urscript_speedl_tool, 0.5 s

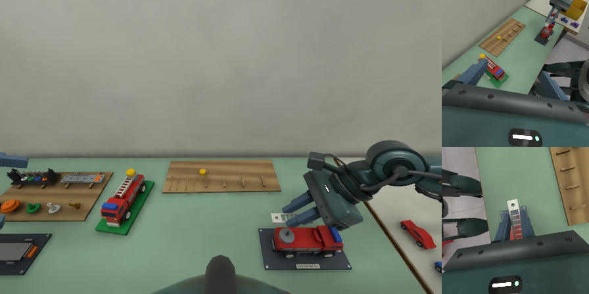R 156 375 209, -57 82 1, 0 -2 100, 21. L -335 230 175, 73 56 38, 43 6 -90, 110. Base. Head 0 40. Camera 509, 0 64 77, 100 0 0

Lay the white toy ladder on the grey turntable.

speedl(in_tool([-0.030, -0.025, 0.005, 0.00, 0.00, 0.00]), a=5) # right
rq_move(254) # right
speedl(in_tool([0.000, 0.000, 0.000, 0.00, 0.00, 0.00]), a=5) # left
rq_move(0) # left
set_base([0.000, 0.000, 0.000])
set_head([0.00, 0.00])
